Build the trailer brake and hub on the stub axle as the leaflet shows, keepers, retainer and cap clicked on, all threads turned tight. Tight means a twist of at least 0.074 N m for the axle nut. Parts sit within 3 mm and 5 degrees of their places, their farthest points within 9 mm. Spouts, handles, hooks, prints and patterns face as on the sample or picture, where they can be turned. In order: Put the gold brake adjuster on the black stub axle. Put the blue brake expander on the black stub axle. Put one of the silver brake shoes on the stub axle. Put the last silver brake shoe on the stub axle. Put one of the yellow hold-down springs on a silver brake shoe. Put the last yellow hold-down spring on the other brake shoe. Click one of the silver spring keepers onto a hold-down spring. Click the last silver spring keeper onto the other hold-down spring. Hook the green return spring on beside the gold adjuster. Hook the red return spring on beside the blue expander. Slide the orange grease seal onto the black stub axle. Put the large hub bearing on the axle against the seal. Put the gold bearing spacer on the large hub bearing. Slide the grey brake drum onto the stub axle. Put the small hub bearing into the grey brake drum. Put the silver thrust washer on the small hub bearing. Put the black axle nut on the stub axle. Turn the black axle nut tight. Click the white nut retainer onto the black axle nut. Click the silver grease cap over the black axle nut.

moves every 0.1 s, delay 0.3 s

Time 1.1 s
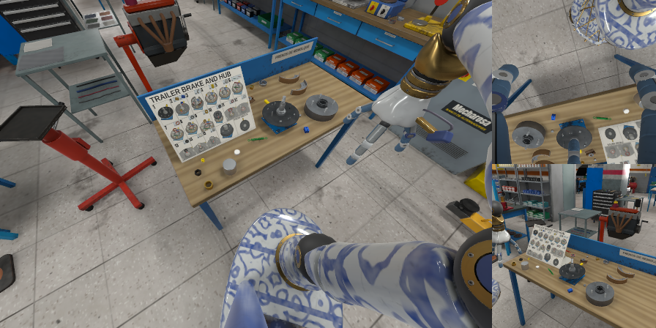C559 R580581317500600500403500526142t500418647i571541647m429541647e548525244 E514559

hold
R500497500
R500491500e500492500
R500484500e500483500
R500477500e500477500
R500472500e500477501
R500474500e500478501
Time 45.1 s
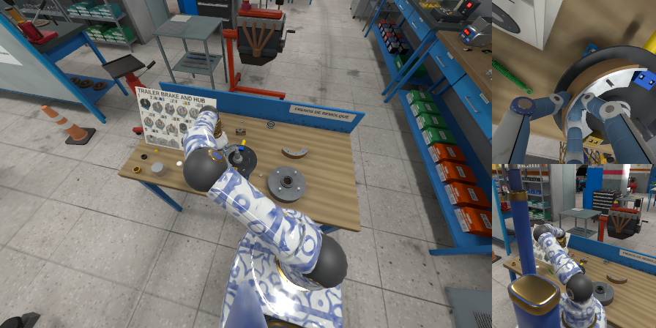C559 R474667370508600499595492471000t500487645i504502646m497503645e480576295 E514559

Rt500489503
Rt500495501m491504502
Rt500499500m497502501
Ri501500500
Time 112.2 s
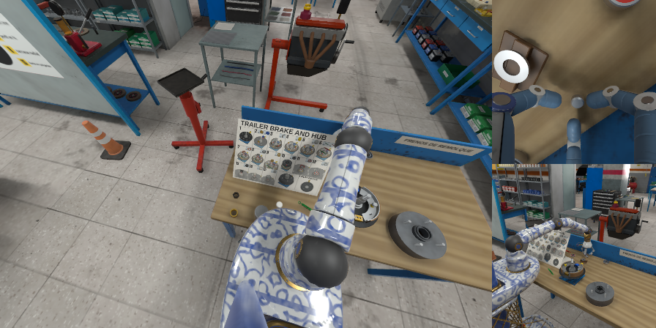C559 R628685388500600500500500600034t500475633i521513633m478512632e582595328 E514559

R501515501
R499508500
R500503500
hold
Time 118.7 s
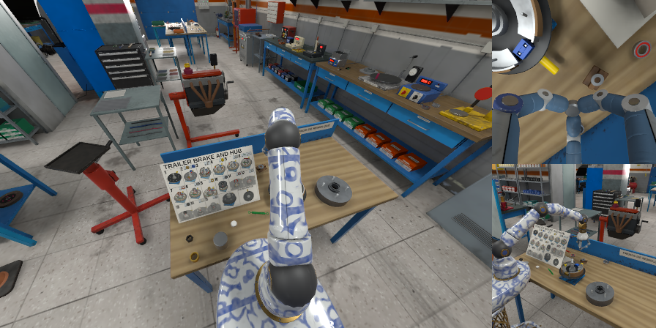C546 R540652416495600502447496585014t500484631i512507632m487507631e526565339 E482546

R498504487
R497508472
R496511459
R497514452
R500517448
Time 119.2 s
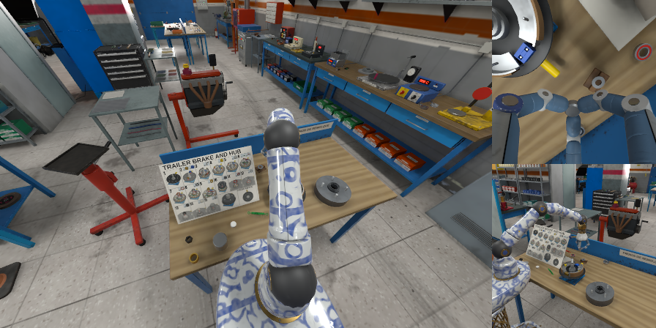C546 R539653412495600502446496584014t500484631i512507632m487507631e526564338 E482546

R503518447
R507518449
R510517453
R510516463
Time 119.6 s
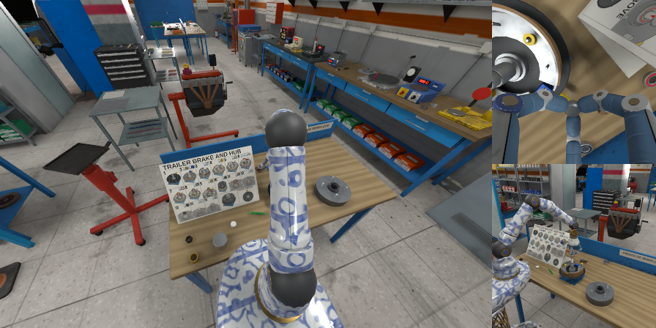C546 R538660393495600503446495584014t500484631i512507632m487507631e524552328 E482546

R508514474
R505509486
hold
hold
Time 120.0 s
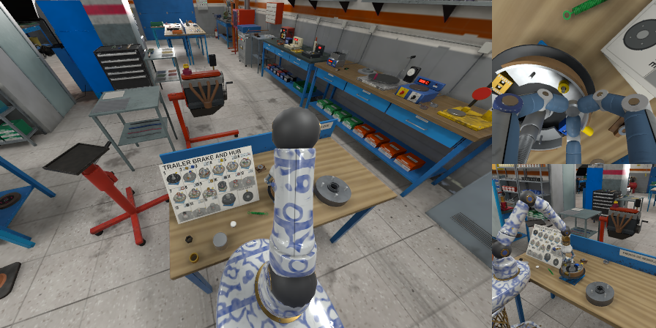C546 R541667375495600503446495584014t500484631i512507632m487507631e527546321 E482546

hold
R500501500
R501502500
R501503500
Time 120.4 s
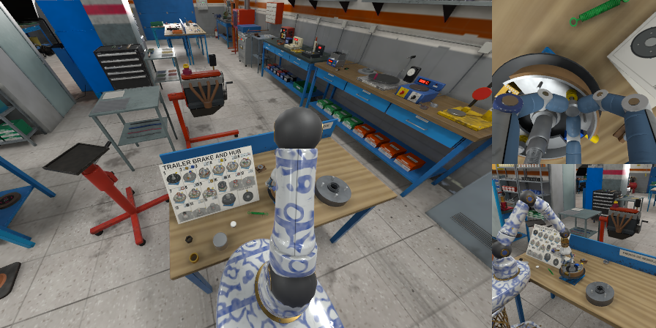C546 R542669373495600502446496584014t500484631i512507632m487507631e528546320 E482546

R500503500
R500504500
R500504500
R500504500
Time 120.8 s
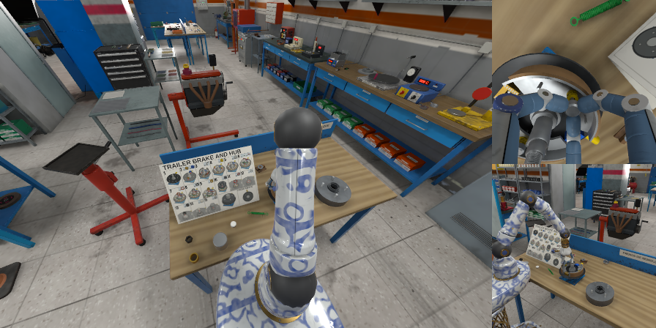C546 R542669373495600502446496584014t500484631i512507632m487507631e528546321 E482546

R500504500i491493494
hold
R500501500
hold
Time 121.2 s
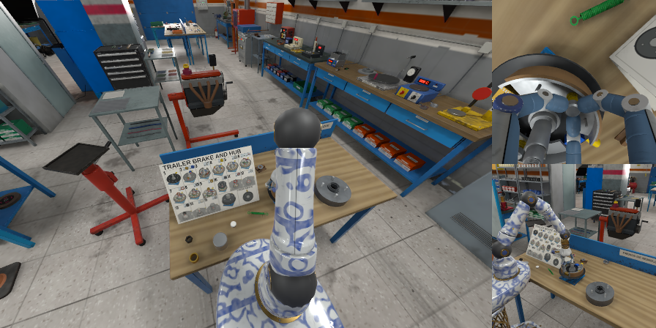C546 R542671373496600502446496584014t500484631i512507632m487507631e528547322 E482546

hold
Rt500504498i495497497m505497497
R500500500t500501500i499500500m501500500
Rt500499500i501500500m499500500
Rt500498500i502501500m499501500
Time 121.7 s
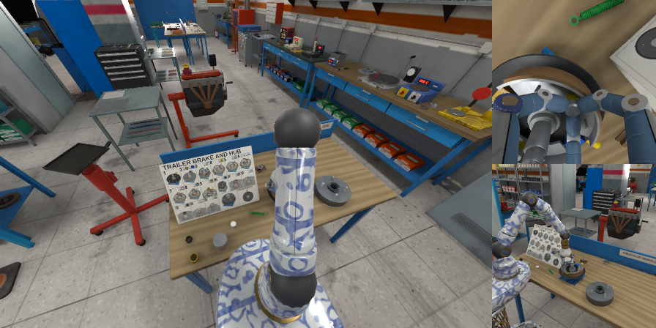C546 R542672373495600502446496584013t500484631i512506632m487507631e528547322 E482546

R500500500t500498499i502501500m498501499
Rt500498499i502501500
Ri502501500
Ri502501500
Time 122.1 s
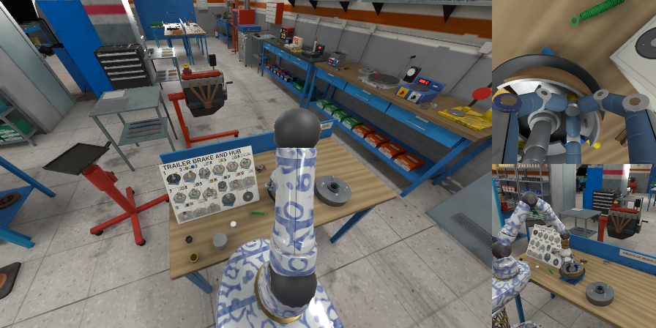C546 R542672373495600502446496584017t500482632i513507632m485508632e528547322 E482546

Rt500501500
R500499500t500501500
R500497500
R500492500499500498500t500500501i502501501m499501501
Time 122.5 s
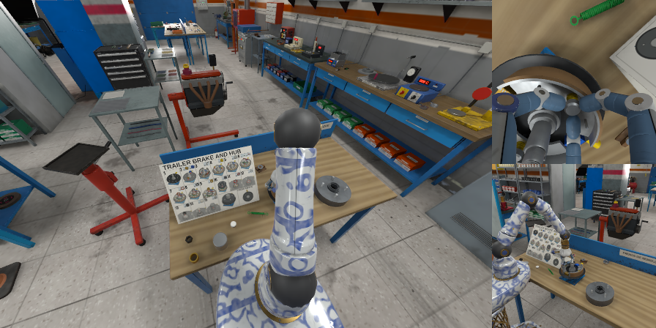C546 R542672373495600502446496584020t500480631i515508631m484508631e528547322 E482546

R500490500499500497500t500499501
R501492500498500496500i502502501
R502495500t500499501m499501501
hold
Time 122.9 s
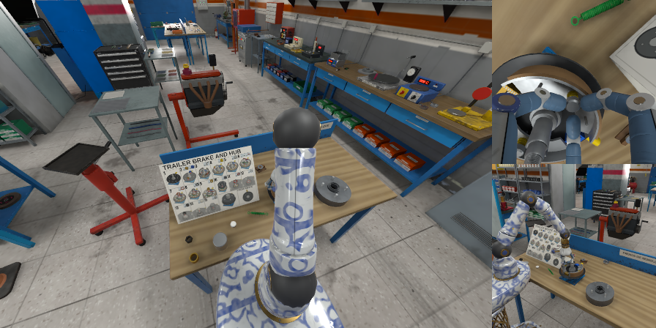C546 R542669373497600501446497584021t500481631i516509632m484509631e527547321 E482546

hold
Rt500503500i498499500m502499500
Rt500505500i496498500m504498500
Rt500505500
Rt500504500i496498500m504498500
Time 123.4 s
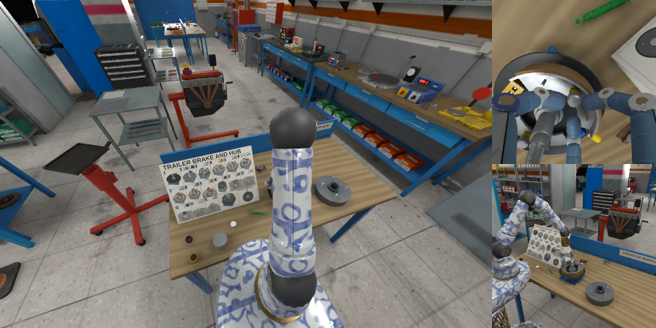C546 R543668373500600500446500584024t500480633i517510632m483510633e525546320 E482546

Rt500504500i496497500m504498500
Rt500504500i496497500m504498500
Rt500504500i496497500m504498500
Rt500504500i496498500m504497500
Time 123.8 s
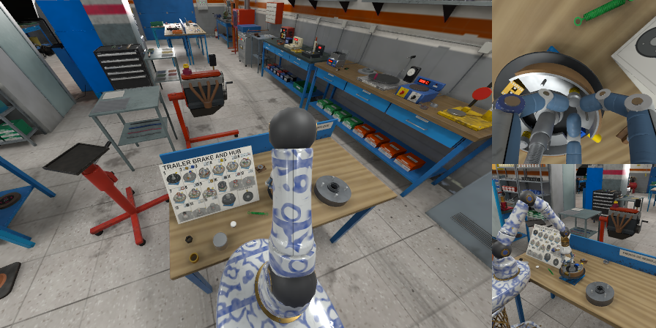C546 R543668373500600500446500584015t500485632i514508632m486508633e525546320 E482546

Rt500504500i496498500m504497500
Rt500505500i496498500m504497500
Rt500505500i496498500m505498500
Rt500502499i497498498m504498498
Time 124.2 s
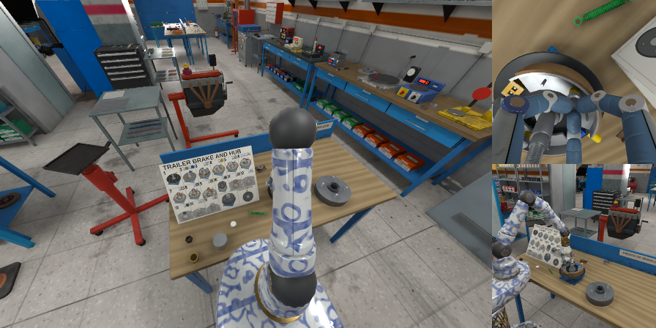C546 R543668373500600500446500584005t500490632i509505632m491505633e525546320 E482546

Rt500503498i496497497m505498497
Rm505497496
Ri495497497
R500500500
R500501500
R500504500
R500507500
R500508500
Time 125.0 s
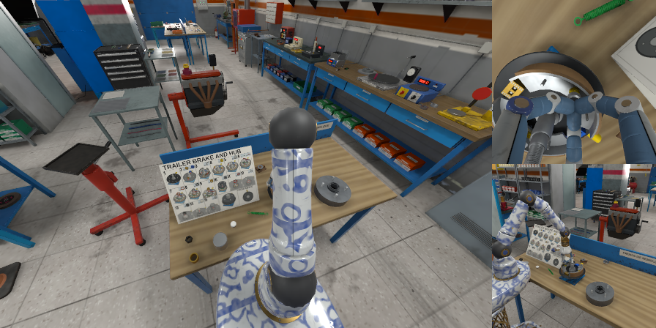C546 R543668373500600500446500584000t500493633i507504633m493504634e525546320 E482546

R500509499
R500511499t500511493i486492489m514492489
R500514500t500518486i478487478m522487478
R500514499t500520483i475485473m526485472
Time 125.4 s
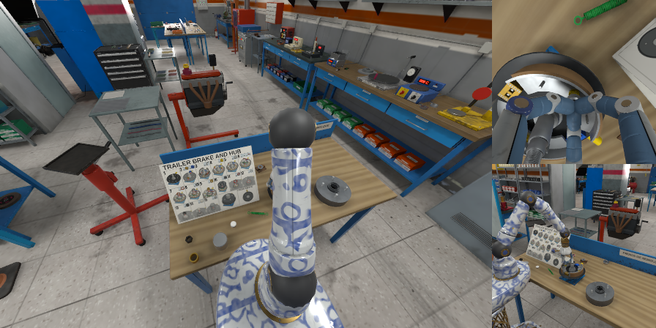C546 R543670373500600500446500584000t500493633i507504633m494504633e526547322 E482546

hold
Rt500519485i475485475m525485474
hold
R499511499
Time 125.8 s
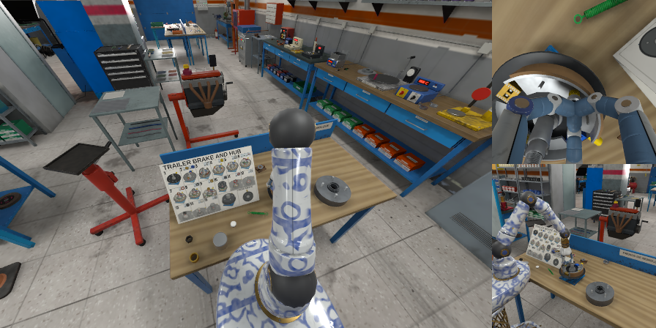C546 R543670374500600501446499584000t500495630i506504630m494504631e526547323 E482546

R499503499
R498495498
R493489492499503500500t500510491i484490484m517490484
R488486485500507500500t500493498i502501496m498501496
R480489476500513500500t500481502i516509500m484509500
R474494471500517500500t500480502i517511502m483511502
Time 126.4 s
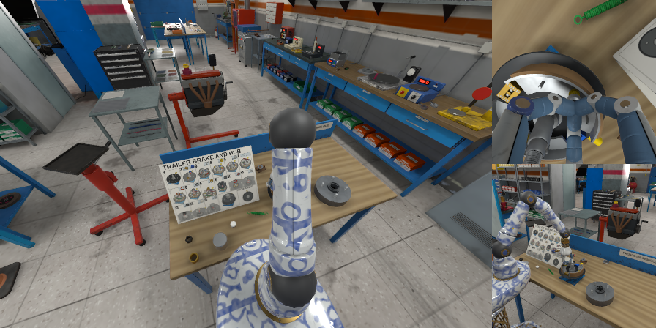C546 R542669372500600500446500584000t500495632i505503632m495503632e525547321 E482546

R470502470500519500500m485509503
R469510473500519500500
R471520479499519500500
R473529485499519500500e478511512
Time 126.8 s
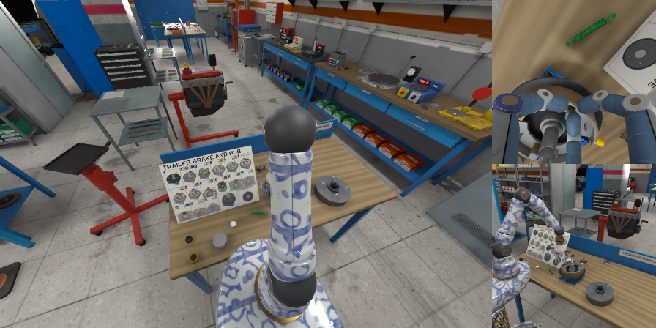C546 R535665364500600500461500592021t500480633i515509631m485509631e521541313 E482546

R479536491500518500500i501500500e480517521
R485538494500517500500e486520525
R492534497500513501500e494520526
R496528498500509501500e499517522
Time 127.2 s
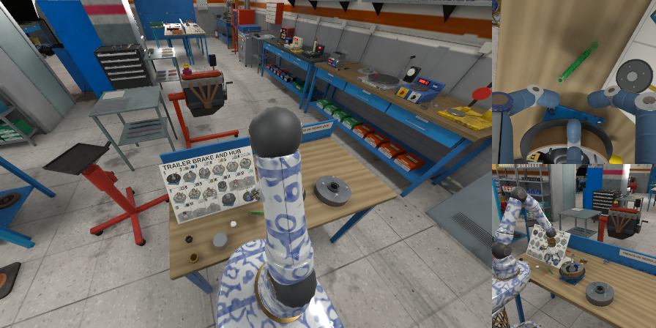C546 R522673355500600500488500599037t500473633i522513633m477513633e513542312 E482546

R499516499
R500506500
hold
hold
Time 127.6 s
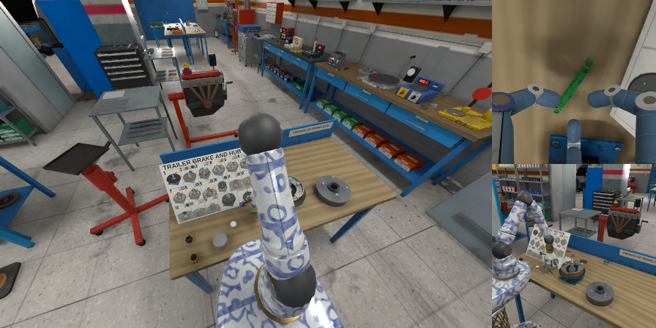C546 R518687353500600499508501600037t500473633i523513633m477513633e509550322 E482546

R500507500
R500515499501501500500
R500518499
R500515499500500500500
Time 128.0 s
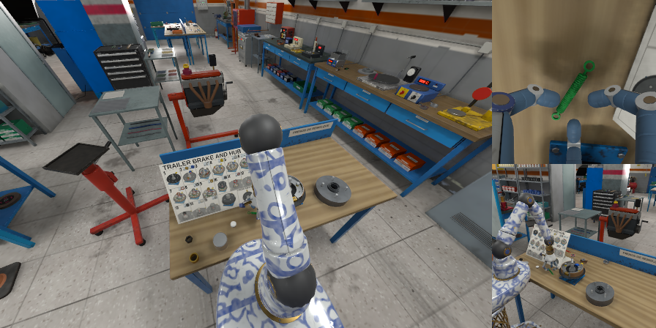C546 R518689353500600499509501600037t500473633i523513633m477513633e510551324 E482546

R500508500
R500503500
hold
Rt500503500i498499500m502499500
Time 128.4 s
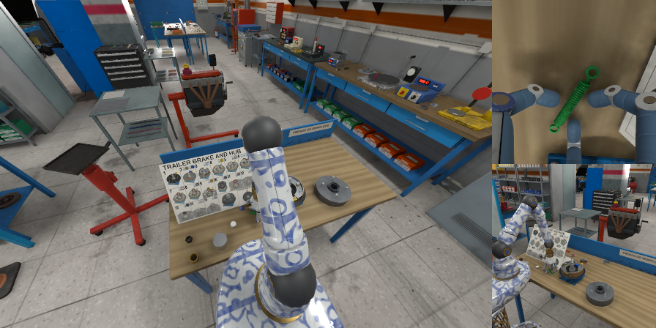C546 R518695353500600500509500600037t500473633i523513633m477513633e511555329 E482546

Rt500505500i496498500m504498500
hold
Rt500504500i496498500m504498500
Ri496498500m504498500
Rt500502500m504498500
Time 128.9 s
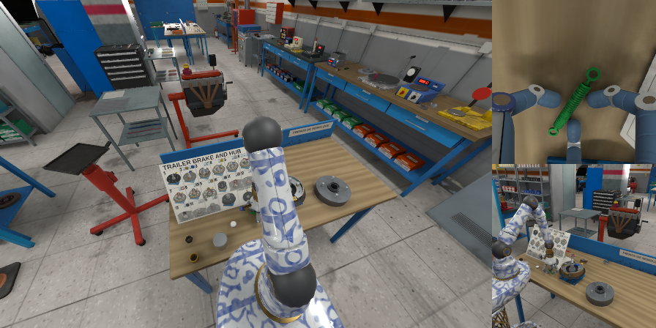C546 R518696353500600500509500600033t500476632i522512632m478512632e511556329 E482546

Rt500503500i496498500m504498500
Ri497498501m504498501
Rt500503501i497498501m504498501
Rt500503501i496498501m504498501
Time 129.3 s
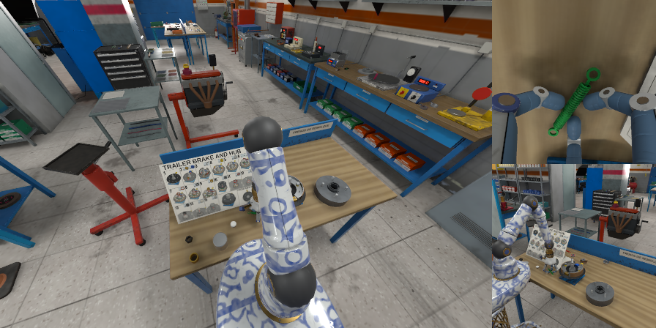C546 R518696353500600500509500600024t500479632i517510632m483510632e511556329 E482546

Rt500498500i496497500m500499500
Rt500498500i495497500m499500500
Ri495497500
Rt500501500i500499500m501500500
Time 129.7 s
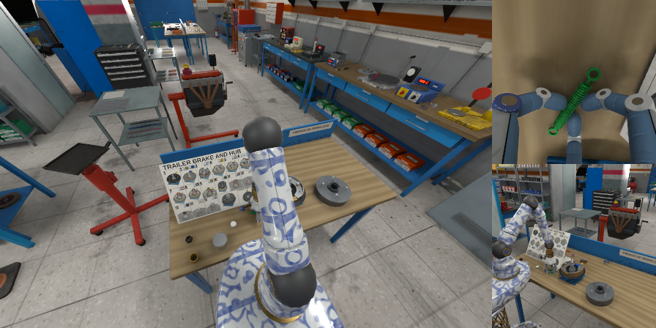C546 R518696353500600500509500600017t500482633i514508633m487508633e511556329 E482546

Rt500504498i497498497m505497497
Rt500508496i494496494m509495494
Rt500509495i491494492m510494492
Ri492494494m507495495
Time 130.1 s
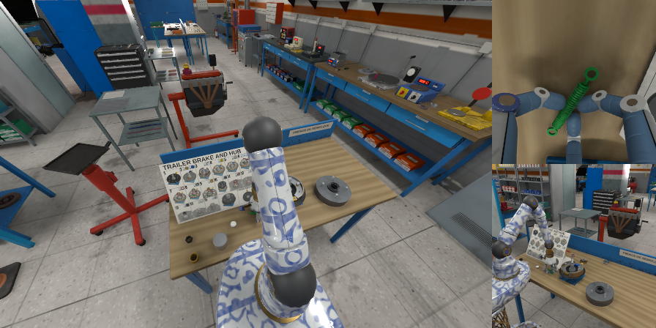C546 R518696353500600500509500600016t500480633i510507633m486508633e511556329 E482546

Rt500508496i492494494m507495495
Ri494494496m505495497
hold
R500498500
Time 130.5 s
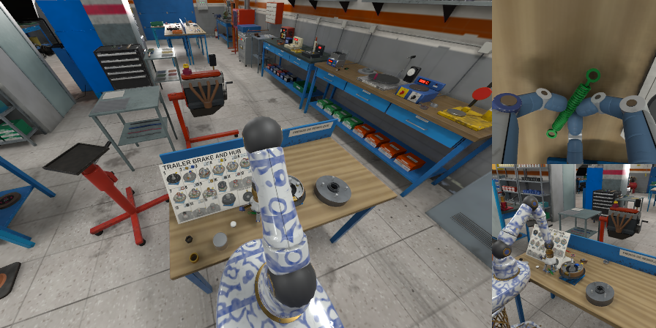C546 R518696353500600500509500600009t500482631i508506630m492506629e511556329 E482546

R501488500
R502475500500498500500
R506463499500495500500
R512456499500493500500
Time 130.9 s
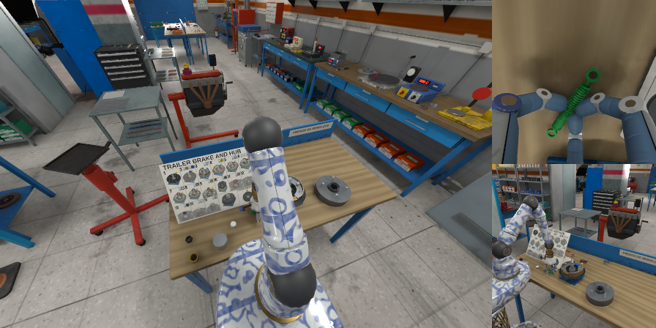C546 R518696353500600500509500600008t500483632i507506630m493506630e511556329 E482546

R522456499499492500500
R529459498499491500500
R536463500499491500500
R540467502499491499500
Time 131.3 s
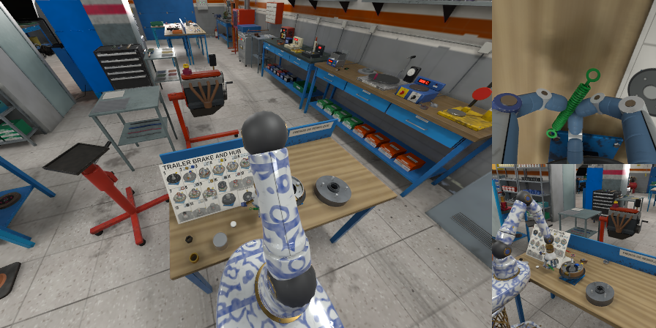C546 R521682353500600500503500600008t500483632i507506630m493506630e512546318 E482546

R542472508499491499500
R542478514499491500500
R542486523499491500500
R540495529499491499500
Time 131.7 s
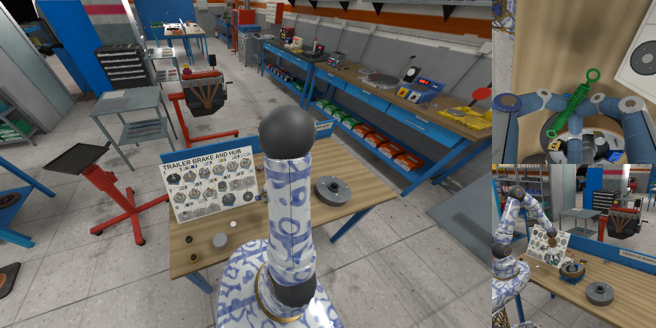C546 R534666353499600500490500600008t500483632i507506630m493506630e520538307 E482546

R534508530500491499500
R527519525500492500500
R517524516500494500500
R508524508i495493495m504494496
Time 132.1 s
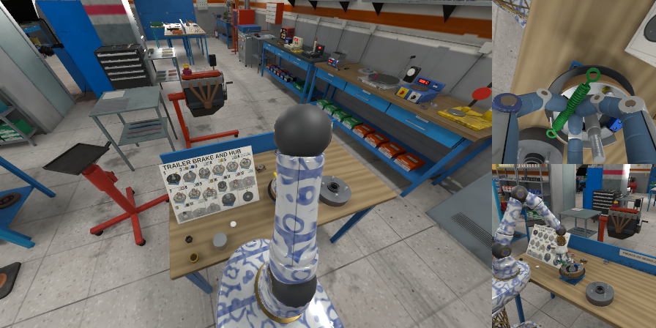C546 R552660361499600498477501597008t500483632i507506630m493506630e526540311 E482546

R502515502501498499500
hold
hold
hold
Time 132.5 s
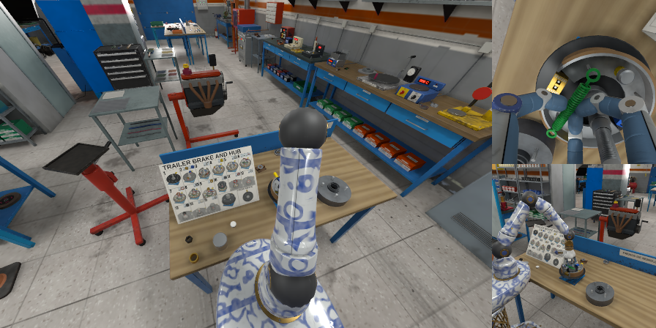C546 R560668368499600498469502595008t500483632i507506630m493506630e531547322 E482546

hold
R500501501501500501500
R500502501
R500504500501499501500
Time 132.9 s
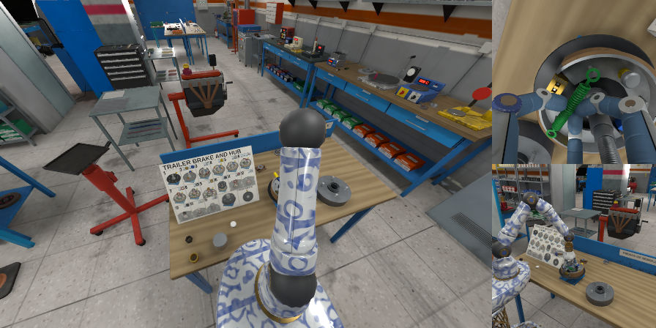C546 R560670368500600498468502595008t500482632i507506630m492506630e531547322 E482546

R500505500
R500505500
R500505500
R500505500
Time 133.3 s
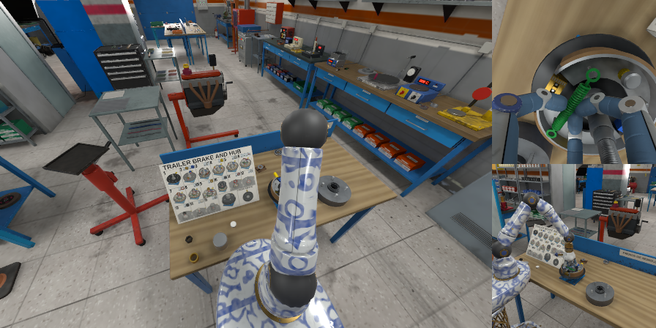C546 R560671368499600500467500594008t500482632i507506630m492506630e532548323 E482546

R500505500
R500505500e497504504
R500505500e497504504
R500505500t500509495i496492496m504494497e499503504
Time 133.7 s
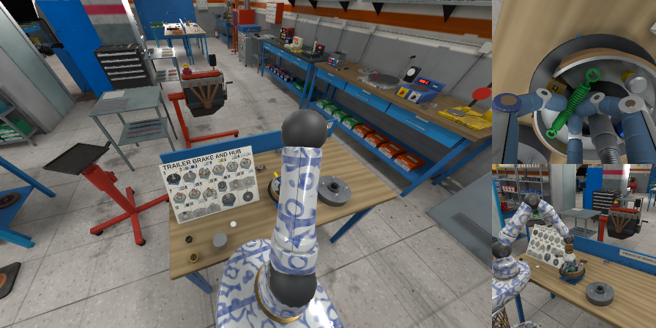C546 R560673368499600500467500594008t500482632i507506630m492506630e533549324 E482546

R500504500
hold
R500500500t500508496i493495494m505495495
hold
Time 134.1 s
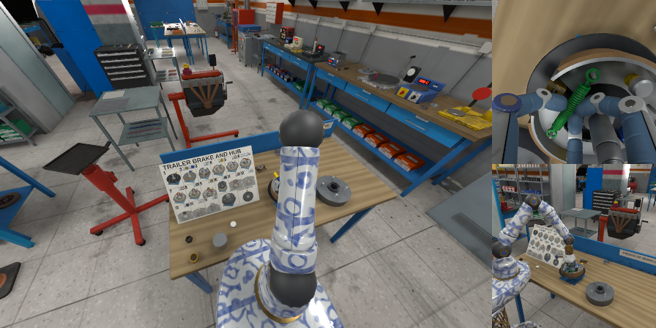C546 R560675368499600500467500594008t500482632i507506630m493506630e532550325 E482546

hold
hold
hold
hold
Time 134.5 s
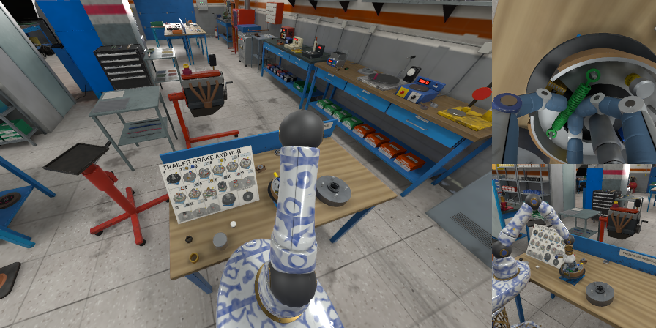C546 R560675368499600500467500594008t500483632i507506630m493506630e532550326 E482546

Rt500506497i496495497m504496497
Rt500502499i498498499m502498499
Rt500499500i501500500m499500500
Ri501501500m499500500
R500500500t500498500i502501500m498501500
Rt500497500m498501500
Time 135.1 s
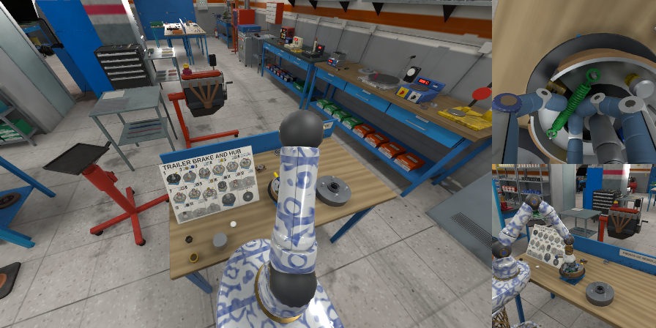C546 R560675368499600500467500594009t500482632i507507631m493507630e532550326 E482546

Rt500496500i504501499m496502499
Rt500496500
Ri502501500m498501500
Rt500497500
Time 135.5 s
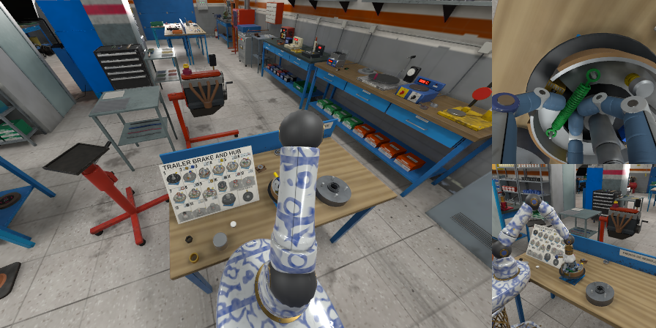C546 R560675369499600500467500594013t500480632i509508631m491508630e532550326 E482546

hold
hold
R500496500t500501501
R500491500
R500481500t500503501i504501501m497501501
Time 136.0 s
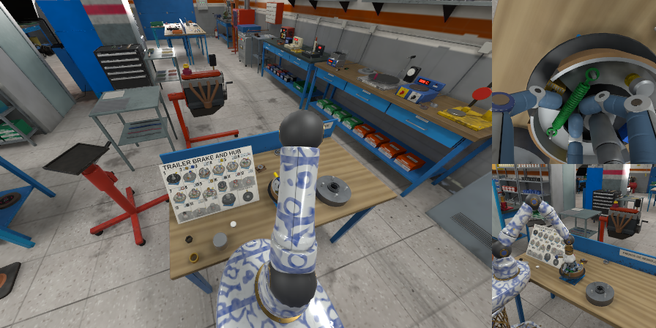C546 R560675368499600500467500594020t500476631i511509631m488509630e532550326 E482546

R499472500500501500500t500501500i507502501m494502502
R497460502500504500500t500496500i511504502m490504502
R494452504499508500500t500496500
R487450506499509500500m494503501
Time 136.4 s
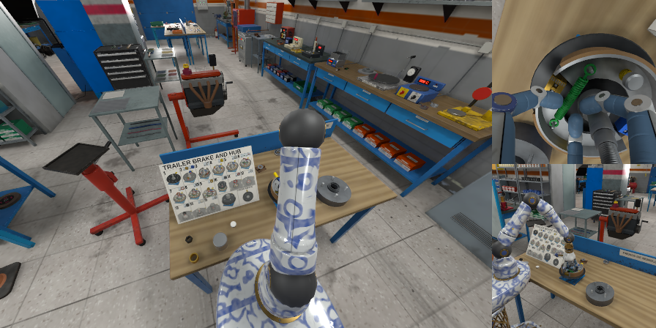C546 R560670368499600500467500595020t500477632i513509631m487509630e532548323 E482546

R481451509499510500500
R475454512500510500500
R471457514500510500500
R466461516499510500500
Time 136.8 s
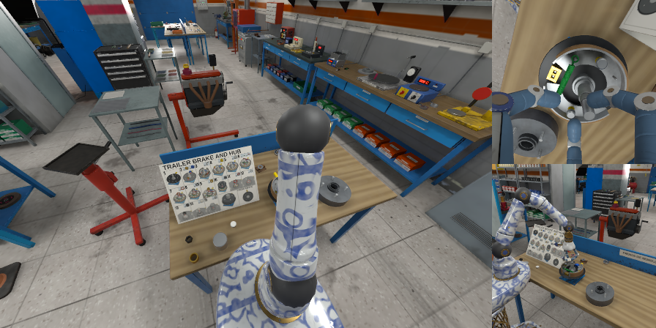C546 R556651370499600500478500597035t500474632i522513633m478513632e528541313 E482546

R463464518499510500500
R462466519500510500500
R461467518500510500500
R462467518500510500500
